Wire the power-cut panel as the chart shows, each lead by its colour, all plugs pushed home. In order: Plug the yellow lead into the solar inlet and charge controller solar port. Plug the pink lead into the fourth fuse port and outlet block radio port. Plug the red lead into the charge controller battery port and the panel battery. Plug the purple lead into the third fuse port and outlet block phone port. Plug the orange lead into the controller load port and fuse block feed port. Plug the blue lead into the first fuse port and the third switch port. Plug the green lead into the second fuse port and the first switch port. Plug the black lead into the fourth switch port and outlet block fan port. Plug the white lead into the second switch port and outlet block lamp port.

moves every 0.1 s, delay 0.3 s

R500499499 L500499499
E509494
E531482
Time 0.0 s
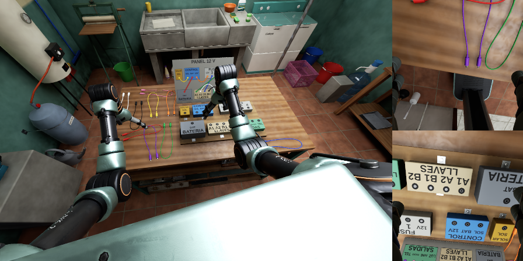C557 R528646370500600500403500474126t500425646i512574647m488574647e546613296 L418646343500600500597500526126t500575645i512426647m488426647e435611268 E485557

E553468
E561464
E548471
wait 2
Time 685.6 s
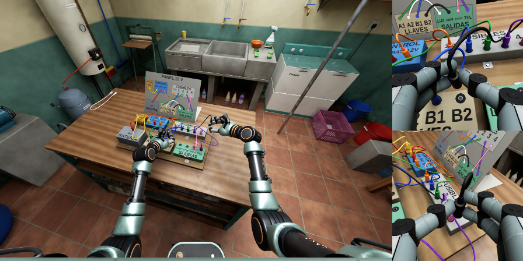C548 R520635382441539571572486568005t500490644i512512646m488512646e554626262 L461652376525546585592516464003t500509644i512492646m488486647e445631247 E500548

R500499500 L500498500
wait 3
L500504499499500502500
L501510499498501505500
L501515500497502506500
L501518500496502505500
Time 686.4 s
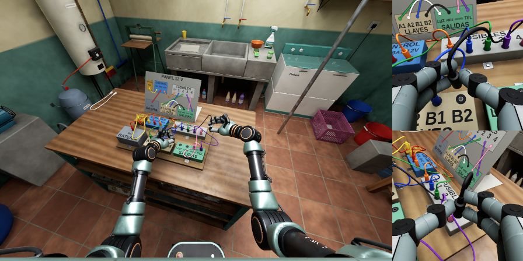C548 R520635382441539571572486568005t500490644i512512646m488512646e554626262 L461653377525547585592517464003t500509644i512492646m488486647e445631248 E500548

L501516499497501503500
L501511499
L500505499
hold
L500499499500501501500
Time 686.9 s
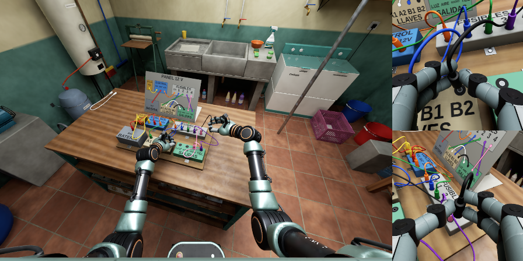C548 R520635382441539571572486568005t500490644i512512646m488512646e554626262 L461661377523553582589521461003t500509644i512492646m488486647e446630249 E500548

hold
L500499499500500500500
hold
hold
hold
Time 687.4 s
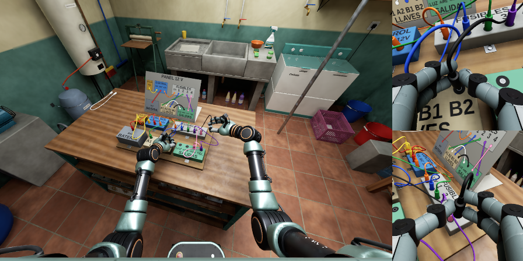C548 R520635382441539571572486568005t500490644i512512646m488512646e554626262 L461662377523553581589522460003t500509644i512492646m488486647e446630249 E500548

L500501498
L500503498
L500505499
L500504499500500499500
hold
hold
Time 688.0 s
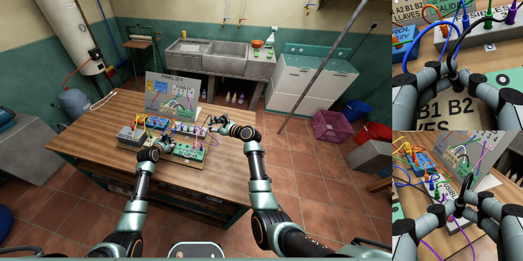C548 R520635382441539571572486568005t500490644i512512646m488512646e554626262 L461663377523553582589522460003t500509644i512492646m488486647e446630249 E500548

L500499499
hold
hold
hold
L500499499
hold
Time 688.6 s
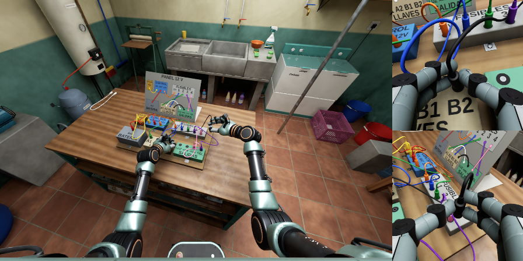C548 R520635382441539571572486568005t500490644i512512646m488512646e554626262 L461664377524553582589521460003t500509644i512492646m488486647e446630249 E500548

L500500499
L500503499
L500505499
L500507498
L500508498
L500510498499501501500
L499511498
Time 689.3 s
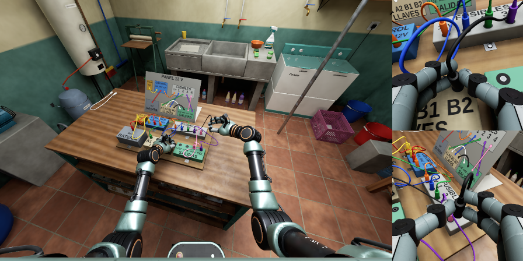C548 R520635383441539571572486568005t500490644i512512646m488512646e554626263 L461664377524552582589521461003t500509644i512492646m488486647e446630250 E500548

L499513498
L500514497
L500511498
hold
L499511497498500500500
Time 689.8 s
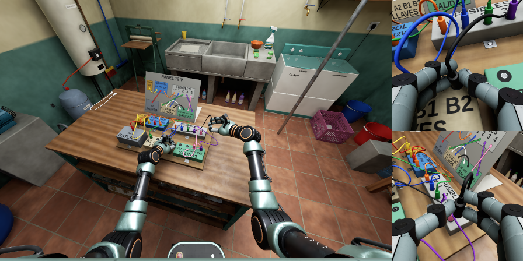C548 R520635383441539571572486568005t500490644i512512646m488512646e554626263 L461666378524552582589522460003t500508644i512491646m488486647e445630251 E500548

hold
L499510497i500512494
L500506498499500500500t500489495i500508496m500513495
L500501499500501500500t500501499i500499499m500504498
L500499499t500511502i500491501m500496500
L500499499500500500500t500513502i500489501m500495500
Lt500513502i500488501m500494500
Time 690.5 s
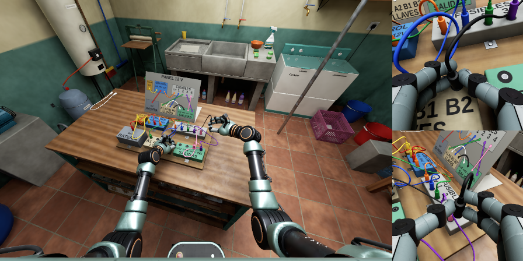C548 R520635383441539571572486568005t500490644i512512646m488512646e554626263 L461666378524551582589522461003t500508644i512491646m488485647e445630250 E500548

L500498498t500506500m500496500
L497491490i500498500m500498500
L494481479t500499500
L492468473
L492455472501501500500i500501500m500501500
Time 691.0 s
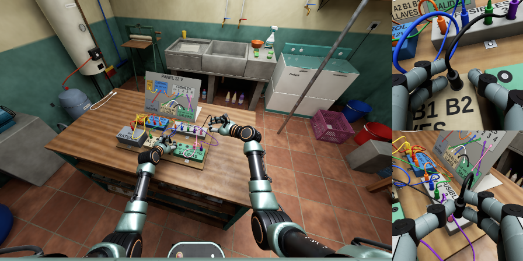C548 R520635382441539571572486568005t500490644i512512646m488512646e554626262 L461666377524552582589522460025t500522646i512479647m488480646e446630249 E500548

L491447477
L488447483500502499500t500503500i500498500m500498500
L480455483500504497500t500504500i500496500m500496500
L473466478499506495500
L472475472498509494500
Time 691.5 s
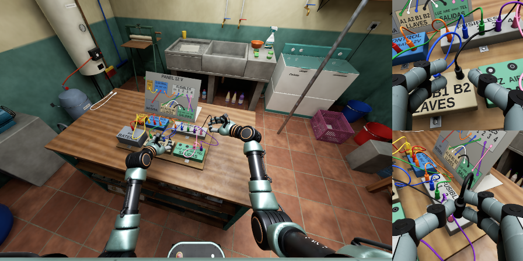C548 R520635382441539571572486568005t500490644i512512646m488512646e554626263 L457648365525551583589523460024t500521646i512480647m488480646e444632238 E500548

L479479468495511494500i500499500
L485482465493512494500
L491485467492511495500
L495489470491510496500
L499492476492507497500
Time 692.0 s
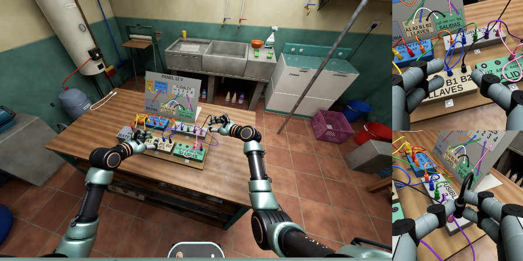C548 R520635382441539571572486568005t500490644i512512646m488512646e555626262 L446630352539552576584514448032t500525646i512476647m488476646e411627234 E500548

L500496488496503498500
L501498496
hold
hold
B500501499
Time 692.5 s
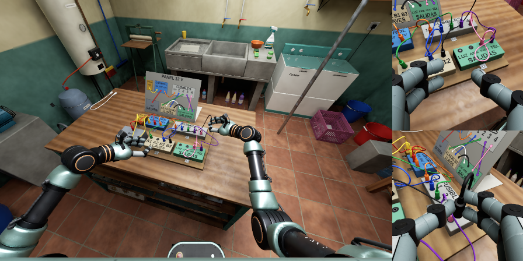C548 R520635383441539571572486568005t500490644i512512646m488512646e555626263 L444626339552558563577500436032t500525646i512476647m488476646e384611231 E500548

B500506497
B500513493
B500521489
B500529485
B501537482
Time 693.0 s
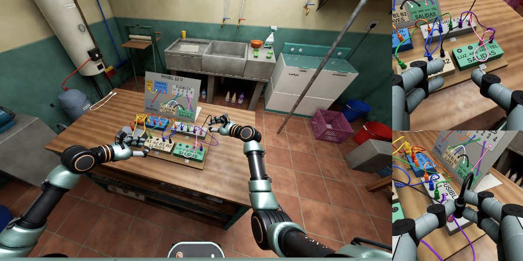C548 R519635383441539571572486568005t500490644i512512646m488512646e553626263 L443625339552558563576501436032t500525646i512476647m488476646e383611231 E500548

B501544478
B501550474
B502555471
B502559469
B502563467
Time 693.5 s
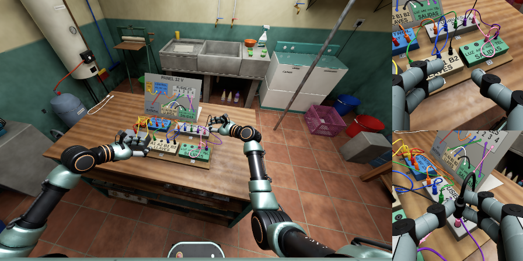C548 R519635383441539571572486568005t500490644i512512646m488512646e554626263 L443625339552558563577500436032t500525646i512476647m488476646e383611231 E500548

B502567464
B503570463
B503571463
B502572463
B502574461
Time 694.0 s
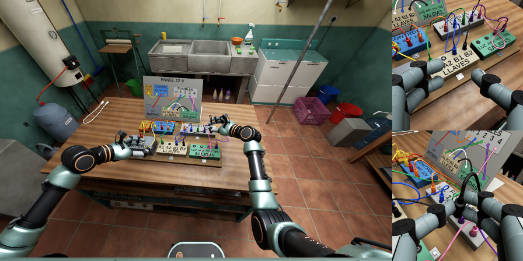C548 R520635383441539571572486568005t500490644i512512646m488512646e557626264 L443625339552558563576500436032t500525646i512476647m488476646e387611229 E500548

B503571462
B503571462
B502568465
B502565466
B502561468
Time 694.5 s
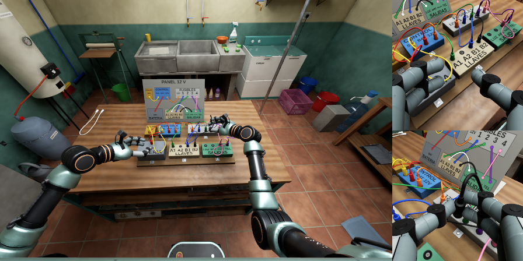C548 R520635383441539571572485568005t500490644i512512646m488512646e558626264 L444625339553558563576500436032t500525646i512476647m488476646e388611230 E500548

B502555471
B501548475
B501543477
B501536481
B501529485
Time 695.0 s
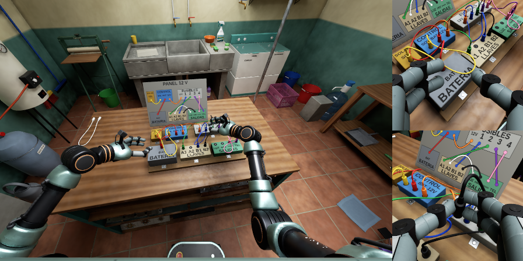C548 R520635383441539571572485568005t500490644i512512646m488512646e558626263 L444626339553558563576500436032t500525646i512476647m488476646e388611230 E500548

B500522489
B500513493
hold
hold
hold
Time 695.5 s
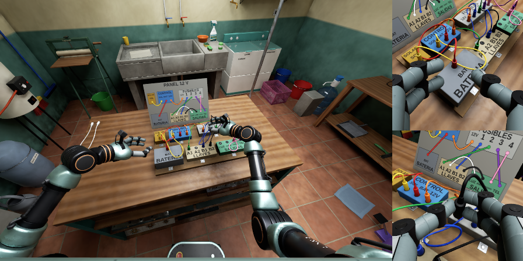C548 R520635382441539571572485568005t500490644i512512646m488512646e556626263 L444626339553558563576500436032t500525646i512476647m488476646e386611230 E500548

hold
hold
hold
hold
hold
